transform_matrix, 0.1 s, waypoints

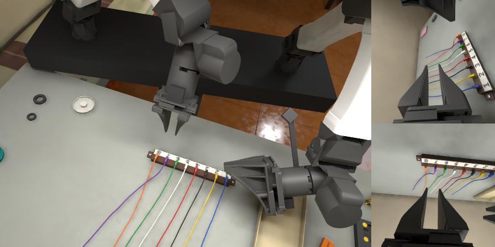R 356 -8 105, 59 -11 -80, 19 98 0, 20. L 438 118 126, 13 -95 -30, -67 13 -73, 20. Camera 675 -2 601, -56 4 -83, -10 99 11
right matrix: -0.786 0.188 0.589 0.356 0.150 0.982 -0.114 -0.008 -0.600 -0.001 -0.800 0.105; gripper: 0.020
left matrix: -0.728 -0.673 0.132 0.438 -0.295 0.133 -0.946 0.118 0.619 -0.727 -0.296 0.126; gripper: 0.020

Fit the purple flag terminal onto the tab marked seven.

done
